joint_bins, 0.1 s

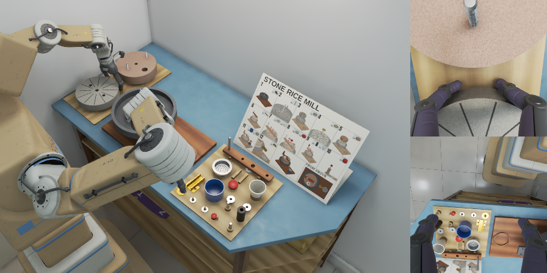R joints 136 39 -123 130 -67 25 77, 309 -271 256, -1 0 -100, -15 99 0, 126, tips 0 -74 146, 0 74 147. L joints 84 20 -134 36 -47 27 -143, 537 392 24, 12 1 -99, 9 -100 0, 54, tips 0 35 146, 0 -35 147. Torso joints 524. Base. Camera -50 -849 1229, 43 48 -77, 74 -67 0

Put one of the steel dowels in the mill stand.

128 128 128 129 128 128 128 255 128 128 128 128 128 128 129 130 128 133 125 130 127 109 128 128 128 128 128 128 128 128 128 128
